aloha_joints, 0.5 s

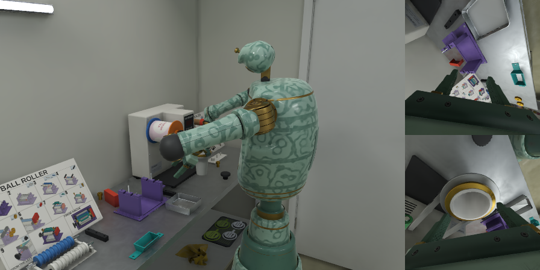R joints 72 75 -89 121 91 -64 20, 408 -297 947, 24 26 -94, -71 71 1, 106. L joints 80 37 -103 136 64 -113 -5, 408 119 988, 64 -1 -77, -43 83 -36, 66. Torso joints 385. Base. Camera -44 1329 1520, 25 -93 -28, -97 -26 -1
[1.398, 0.638, -1.796, 2.374, 1.122, -1.978, -0.096, 0.60, 1.259, 1.309, -1.549, 2.105, 1.593, -1.124, 0.357, 0.96, 0.385, 0.000, 0.000, 0.000]

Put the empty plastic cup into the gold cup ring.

[1.398, 0.638, -1.796, 2.374, 1.122, -1.978, -0.096, 0.60, 1.362, 1.426, -1.477, 2.322, 1.735, -1.297, 0.492, 0.96, 0.385, 0.000, 0.000, 0.000]
